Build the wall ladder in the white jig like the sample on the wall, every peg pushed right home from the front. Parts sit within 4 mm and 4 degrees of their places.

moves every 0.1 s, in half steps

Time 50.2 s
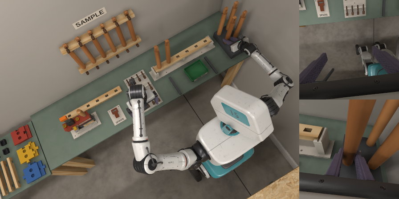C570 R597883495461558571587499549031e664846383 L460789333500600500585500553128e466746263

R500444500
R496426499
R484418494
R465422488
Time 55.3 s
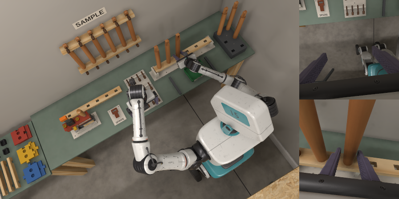C570 R505875464460558571587500549046e600856390 L460789333500600500585500553128e466746263

R513496482e517504502
R530496468500500500512
R554494457
R578496472
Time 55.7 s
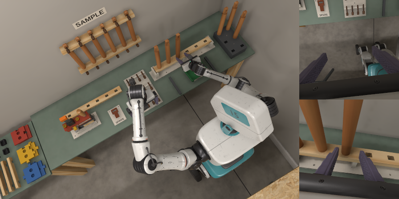C570 R514874456459557571587500549058e608859389 L460789333500600500585500553128e466746263

R595504506
R603510531
R603512540
R603510540e598482501
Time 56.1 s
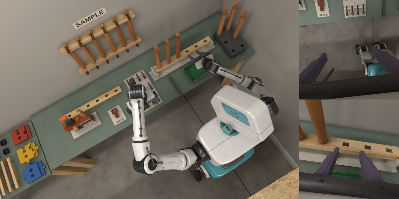C570 R537876463460558571587500549058e628860388 L460789333500600500585500553128e466746263

R605510538e599474499
R605510538
R605512538
R605510538
